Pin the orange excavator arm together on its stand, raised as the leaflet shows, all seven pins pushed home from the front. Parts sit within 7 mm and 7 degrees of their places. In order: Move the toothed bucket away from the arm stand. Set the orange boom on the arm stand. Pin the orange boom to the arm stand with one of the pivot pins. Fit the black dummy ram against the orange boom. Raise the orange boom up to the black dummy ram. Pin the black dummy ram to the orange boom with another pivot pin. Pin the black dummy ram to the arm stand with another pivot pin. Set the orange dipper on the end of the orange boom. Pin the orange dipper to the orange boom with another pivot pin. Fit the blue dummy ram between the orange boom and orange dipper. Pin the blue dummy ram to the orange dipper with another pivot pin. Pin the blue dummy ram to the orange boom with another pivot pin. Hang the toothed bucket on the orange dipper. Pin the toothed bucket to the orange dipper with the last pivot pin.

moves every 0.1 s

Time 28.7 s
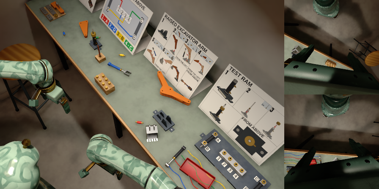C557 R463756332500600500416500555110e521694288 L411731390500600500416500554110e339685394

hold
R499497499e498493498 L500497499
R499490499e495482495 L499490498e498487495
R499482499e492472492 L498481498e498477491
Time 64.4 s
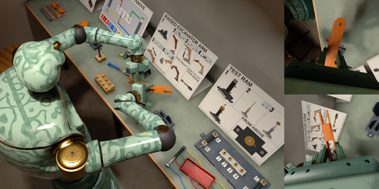C557 R509771439560544567500583445026e516718348 L493780448504582443583529548029e419730490

hold
hold
hold
L499494503
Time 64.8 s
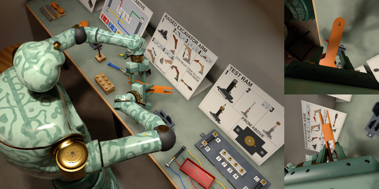C557 R509771439560544567500583445026e516718348 L493780448504582443583530548053e419730490

L498485509
L495478517501499500500
L490474524501498499500
R500501499498502504500 L481482526502496498500
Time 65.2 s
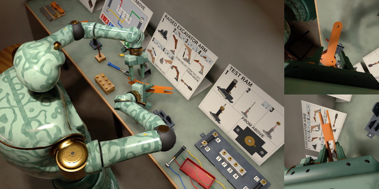C557 R509771439560544567500583445026e516718348 L491773453505582443582529549053e416725493

R502506498493505511500 L470502522504494497500
R504511496488508518500 L462515520505492496473
R506514494483512524500e499481509 L460518519505491496500
R506515493480515528500 L460518519505491496479
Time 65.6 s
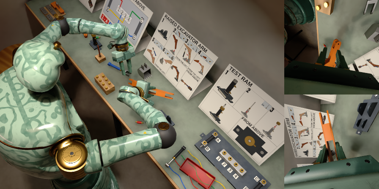C557 R511776437553569550473569433026e516713350 L476776464517586451577520561026e395726501

R505514493479517528500 L460518519504491496500
R504513492478518527500 L460518519504491495500
R503512491476519525500 L460518520505491495500
R502510492478517522500 L460518520504491495500
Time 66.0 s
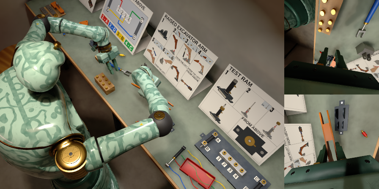C557 R514781434530594515438531428026e512709359 L460783472528587459570511571024e371724502

R501507494483514517500 L461518519504491495500
R501504496489509510500 L465516517504492496500
R500501498495504504500 L471512513503494497500
L481507508502496498500
